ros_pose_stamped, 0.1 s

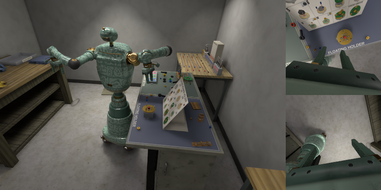R 320 -477 224, 0 0 -100, 0 -100 0, 110. L 269 477 288, -1 17 -99, 97 -24 -5, 44. Base. Camera 1351 846 849, -79 -31 -52, -38 93 1
right_pose: {position: {x: 0.3201, y: -0.4769, z: 0.2240}, orientation: {x: -1.000, y: 0.000, z: 0.000, w: 0.000}}
right_gripper: {position: 0.1100}
left_pose: {position: {x: 0.2691, y: 0.4766, z: 0.2885}, orientation: {x: -0.786, y: -0.612, z: -0.046, w: 0.070}}
left_gripper: {position: 0.0440}
base: {forward: 0.0000, left: 0.0000, turn_left: 0.000}

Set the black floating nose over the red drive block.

right_pose: {position: {x: 0.3204, y: -0.4768, z: 0.2239}, orientation: {x: -1.000, y: 0.000, z: 0.000, w: 0.000}}
left_pose: {position: {x: 0.2434, y: 0.4798, z: 0.2892}, orientation: {x: -0.785, y: -0.616, z: -0.030, w: 0.061}}
base: {forward: -0.0001, left: 0.0001, turn_left: 0.000}
